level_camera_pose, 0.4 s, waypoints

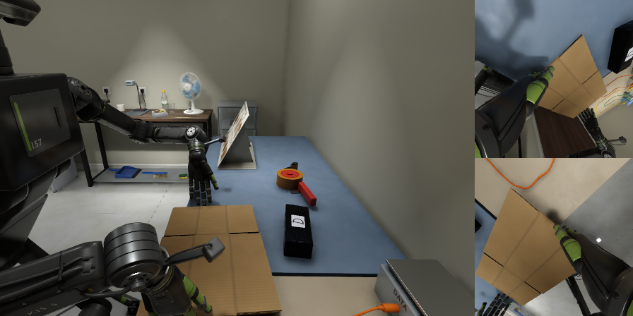R -106 410 390, -1 42 91, 16 90 -41, 30, tips 55 104 75, 27 146 94, 5 153 102, -18 145 98, -40 123 85. L -120 384 754, 7 1 -100, -13 -99 -2, 28, tips 55 -104 74, 27 -141 100, 5 -153 102, -17 -145 98, -40 -124 84. Base. Camera 498, 0 37 93, 100 0 0
R474602348499542591516590459030t500500500i500500500m500500500r500500500l500500500 L470596439507501400487401498028t500500500i500500500m500500500r500500500l500500500 B500500500

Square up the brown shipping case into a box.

R474600351500549587516586452031i501501496r500499501 L469596443503475403485404524025t500501501i501498497m499507507r499500500l500499499 B500501500
